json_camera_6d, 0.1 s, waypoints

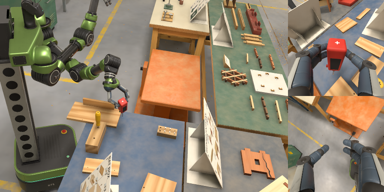R -260 -662 2028, 23 41 88, 45 76 -47, 36, tips 0 -27 146, 12 26 147, -12 26 147. L -121 35 1593, 51 86 -3, -82 48 -30, 35, tips 0 27 145, 12 -25 146, -12 -25 146. Base. Camera 2108, 9 -76 -64
{"right": {"position": [-0.260, -0.662, 2.028], "rotation": [0.865, -0.501, 0.009, 0.447, 0.763, -0.466], "gripper": 0.036, "thumb": [0.000, -0.027, 0.146], "index": [0.012, 0.026, 0.147], "middle": [-0.012, 0.026, 0.147]}, "left": {"position": [-0.121, 0.035, 1.593], "rotation": [0.241, -0.178, -0.954, -0.824, 0.482, -0.298], "gripper": 0.035, "thumb": [0.000, 0.027, 0.145], "index": [0.012, -0.025, 0.146], "middle": [-0.012, -0.025, 0.146]}, "base": [0.000, 0.000, 0.000]}

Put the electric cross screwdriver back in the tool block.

{"right": {"position": [-0.261, -0.662, 2.029], "rotation": [0.862, -0.506, 0.014, 0.454, 0.760, -0.465], "gripper": 0.035, "thumb": [0.000, -0.027, 0.146], "index": [0.012, 0.026, 0.147], "middle": [-0.012, 0.026, 0.147]}, "left": {"position": [-0.167, 0.052, 1.552], "rotation": [0.168, -0.300, -0.939, -0.933, 0.261, -0.250], "gripper": 0.021, "thumb": [0.000, -0.006, 0.131], "index": [0.012, 0.003, 0.134], "middle": [-0.012, 0.003, 0.135]}, "base": [0.000, 0.001, 0.001]}
